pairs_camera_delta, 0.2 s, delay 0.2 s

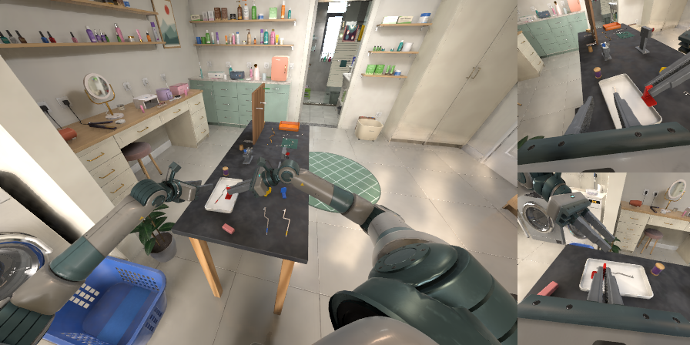R -114 75 722, -85 30 43, 18 -60 78, 5. L -232 54 739, 31 -3 95, 93 23 -29, 48. Camera 581, 0 -79 -61

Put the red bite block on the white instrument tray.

R: position x=-3 y=+5 z=+5 rotation rx=-0.1 ry=+0.1 rz=+0.0 grip=-5 | L: position x=-59 y=+8 z=-50 rotation rx=+0.3 ry=+0.4 rz=+0.1 grip=+32
